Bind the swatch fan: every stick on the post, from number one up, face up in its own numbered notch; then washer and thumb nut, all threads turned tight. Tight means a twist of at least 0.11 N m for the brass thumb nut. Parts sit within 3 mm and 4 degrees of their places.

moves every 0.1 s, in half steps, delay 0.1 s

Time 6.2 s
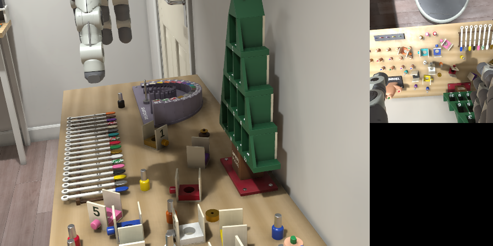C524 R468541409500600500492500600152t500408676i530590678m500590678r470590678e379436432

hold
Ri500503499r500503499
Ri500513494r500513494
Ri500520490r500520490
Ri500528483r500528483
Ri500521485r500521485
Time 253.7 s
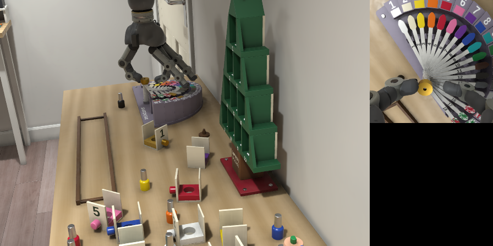C524 R468610570500600500586500450039t500467659i530625657m500529660r470624657e390510519

R503500500500512500500
R471500513500436500500t500504499e479484503
R465500500500404500500
R477500475500402500500
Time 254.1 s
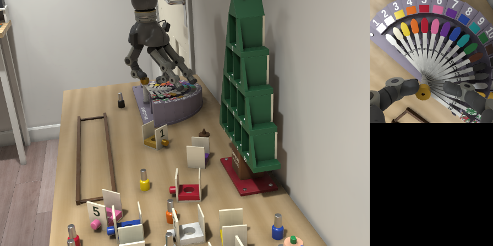C524 R466610571500600500591500458037t500469658i530625657m500529660r470624657e388508520

R491498467500422500500t500499500
R496498481500462500500
R497500497
R497502503
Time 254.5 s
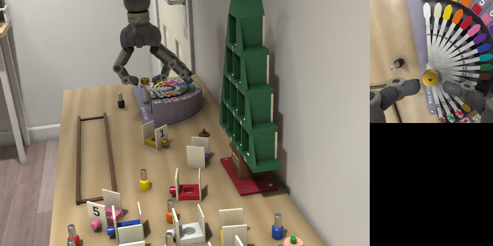C524 R464610566500600500600500503037t500469658i530625657m500529660r470624657e387502518

hold
R500498500500482500500t500501500m500499500
R500500503500444500500t500503499i500496504m500496498r500496503
R501500504500416500500t500501500i500500501m500499500r500501500
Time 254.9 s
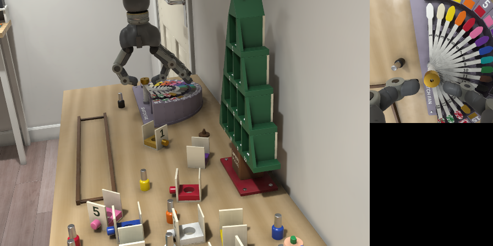C524 R464610567500600500599500515037t500469658i530625657m500529660r470624657e389501517

R503500506500408500500t500502499i500497503m500497499r500498502e519492488
R500498508500408500500t500501500i500501499m500499501r500502499
R500500508500406500500m500499500r500500501
R500500506500406500500t500501500i500498501m500497499r500494505
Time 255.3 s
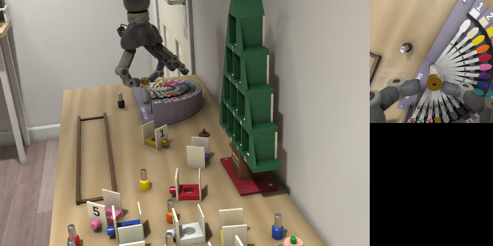C524 R464610568500600500565500576032t500471657i530622659m500527660r470624658e393499514

R500502506500408500500t500502500i500495504m500496499r500493506
R500500506500426500500t500501501i500503497m500500501r500502498
R500498503500464500500i500505496r500505496
R500498500500492500500i500505496
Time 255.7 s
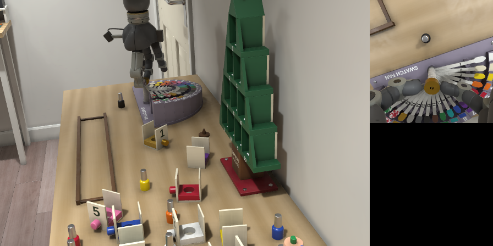C524 R464611569500600500513500599029t500472658i530616664m500524659r470617664e396497512

R500500500i500505496r500505496
Ri500504496r500504496
Rt500506500m500495500
Ri500503497
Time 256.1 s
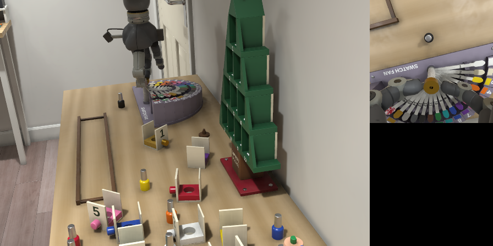C524 R464610570500600500509500600030t500472658i530621660m500526660r470622660e397497512

Rm500495500
Rt500503500m500499500
Rt500502497i500503498m500493496r500503498
Rt500507495i500499501m500485492r500499501
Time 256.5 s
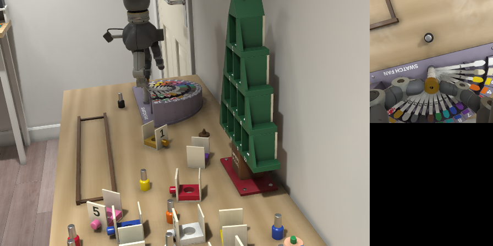C524 R464610570500600500509500600022t500477659i530621660m500522660r470621660e397497512

Rt500511493i500495504m500478488r500495504
Ri500492506m500480489r500492506
R499498499500512500500t500512494i500492506m500479490r500492506
R500498497500538500500i500492506r500492506e488506511
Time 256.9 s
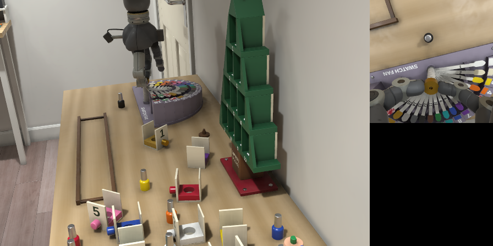C524 R464611570500600500513500599018t500478657i530614665m500519659r470614665e397498512

R501498499500558500500i500492505r500492505
R501498499500566500500i500492505m500479489r500492505
R500498497500566500500
R501498499500564500500i500493504r500494504
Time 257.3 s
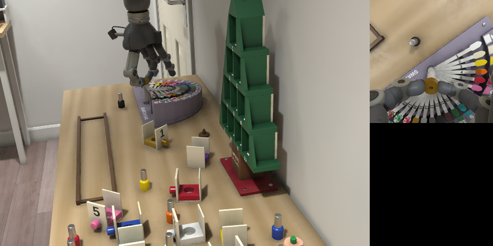C524 R464611570500600500557500582018t500478657i530606671m500519659r470606671e393500515

R500498500500564500500
R499498499500564500500
R501498499500564500500i500497502r500499500
R501498499500566500500i500497501r500501499e484514512
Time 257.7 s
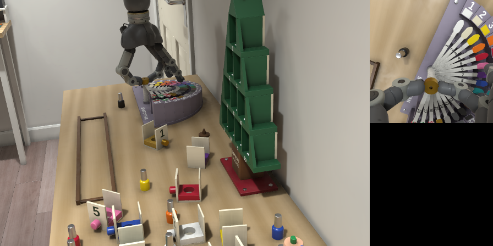C524 R464611570500600500586500550018t500478657i530600674m500519660r470601674e392501516

R501498499500552500500
R500498500500526500500i500499500r500498501
Rt500513493i500497501m500481489
R497498506
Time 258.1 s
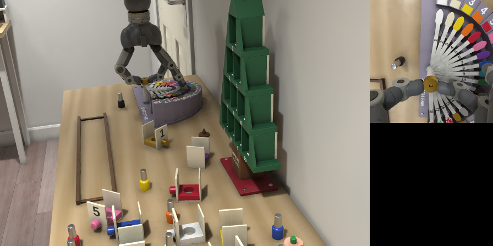C524 R464611569500600500598500522018t500477658i530597675m500518659r470600674e389503518

hold
R500500500500500500500
hold
hold
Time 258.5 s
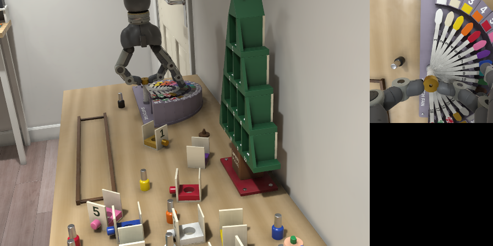C524 R464611569500600500598500521017t500477657i530595676m500518659r470599675e389503518

hold
R500500500500500500500
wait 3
R498498504t500510496m500485493r500499500
R498498507t500503499m500495498
Rt500499500m500501500r500501500
R497496506t500498500m500501500r500501500
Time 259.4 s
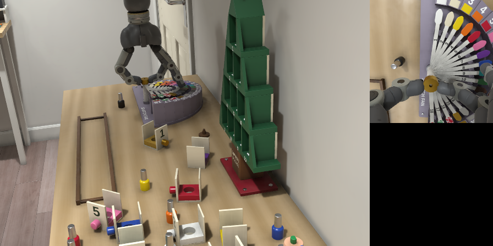C524 R464610569500600500598500521018t500477658i530595676m500518659r470598675e389503518

R497478506t500497499m500502499
R496456501t500496499m500503499
R486428485t500488501i500514492m500512499r500512493
R474410467t500487506i500517491m500520510r500514491
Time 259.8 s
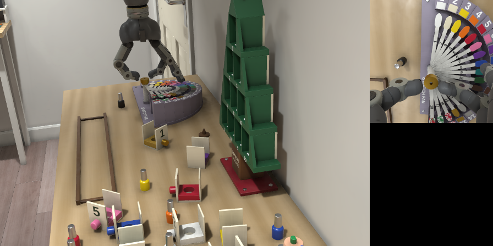C524 R464606570500600500598500521024t500474657i530595676m500521659r470600675e388500517

R455400446t500487509i500517490r500513492
R439404426i500515490r500510493e428388464
R427424413i500513490r500511491e424392456
R421448407i500510492e428404449
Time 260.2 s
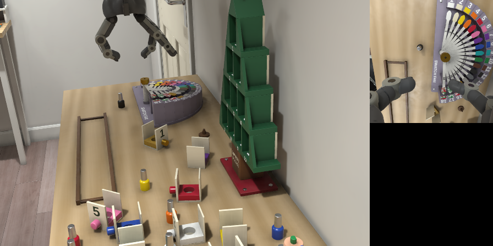C524 R453583556501600501598499521059t500459666i530617663m500541669r470617664e371472509

R425474414497498503500t500499501m500500501e441426451
R436492426r500505496e455446460
R457500448e470466473
R473502468r500505496
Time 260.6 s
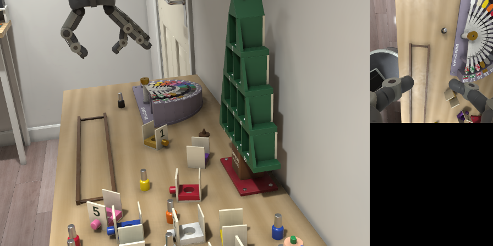C524 R438578539500600501598499522061t500457668i530624658m500541670r470620661e361458499

R488502484r500504496
hold
hold
hold
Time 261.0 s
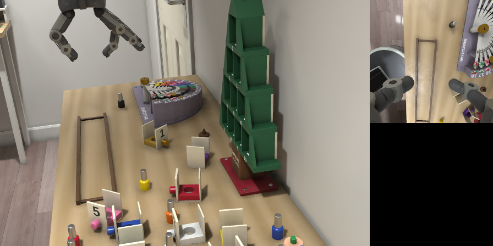C524 R435578536500600500598500522060t500457667i530624658m500541670r470624657e360457498

hold
hold
hold
hold
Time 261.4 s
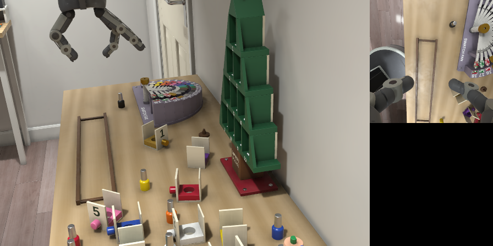C524 R435578536500600500598500522060t500457667i530624658m500541670r470625657e360457498

hold
hold
hold
hold
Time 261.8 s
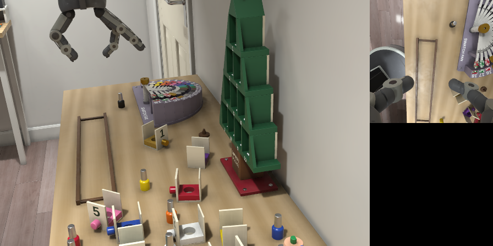C524 R435578536500600500598500522060t500457667i530624658m500541670r470625657e360457498

done
